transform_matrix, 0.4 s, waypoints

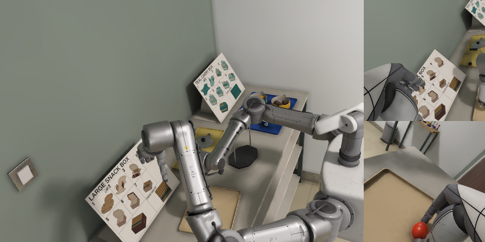R 583 166 828, 0 0 -100, -8 100 0, 16, tips 15 27 134, 16 72 135, 7 47 80, -11 43 71. L 603 351 1251, 0 -1 -100, -87 50 0, 104, tips 9 10 133, 25 -112 135, 7 -113 135, -11 -113 131. Base. Camera 36 987 1995, 47 -68 -56, -87 -47 -15
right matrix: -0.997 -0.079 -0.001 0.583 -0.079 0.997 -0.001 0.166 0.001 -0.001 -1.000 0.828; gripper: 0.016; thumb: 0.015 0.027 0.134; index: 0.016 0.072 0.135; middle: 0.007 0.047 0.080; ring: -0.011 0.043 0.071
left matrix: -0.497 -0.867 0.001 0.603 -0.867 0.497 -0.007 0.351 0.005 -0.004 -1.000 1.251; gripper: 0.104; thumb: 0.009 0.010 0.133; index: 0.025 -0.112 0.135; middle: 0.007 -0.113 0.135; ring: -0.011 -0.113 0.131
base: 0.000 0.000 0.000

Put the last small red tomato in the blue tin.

right matrix: -0.997 -0.079 0.000 0.584 -0.079 0.997 -0.001 0.164 0.000 -0.001 -1.000 0.828; gripper: 0.000; thumb: 0.015 0.033 0.133; index: 0.016 0.066 0.134; middle: 0.007 0.047 0.074; ring: -0.011 0.044 0.067
left matrix: -0.498 -0.867 0.001 0.603 -0.867 0.497 -0.006 0.351 0.005 -0.004 -1.000 1.251
